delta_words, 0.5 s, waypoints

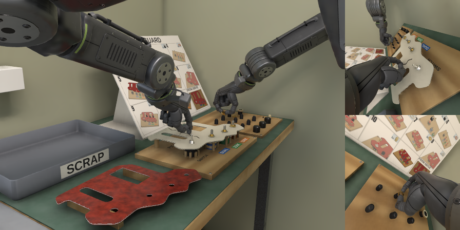R 166 256 954, -4 100 5, -67 -7 73, 3, tips 15 27 90, 15 48 92, 5 37 53, -9 36 47, -18 35 43. L 5 237 675, -9 99 11, -52 5 -85, 0, tips 27 -66 80, 24 -92 102, 5 -33 54, -8 -32 50, -19 -32 46. Base. Camera 273, 0 26 96, 100 -1 0

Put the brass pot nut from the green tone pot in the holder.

R left 2 down 7 away 1 tipnear 15 tipright 3 close 2t500506497i500497499r500500500l500500500 L left 3 down 12 near 3 tipnear 2 tipleft 2 open 1t500500500i499521504m500500500r500500500l500500500 B500500500
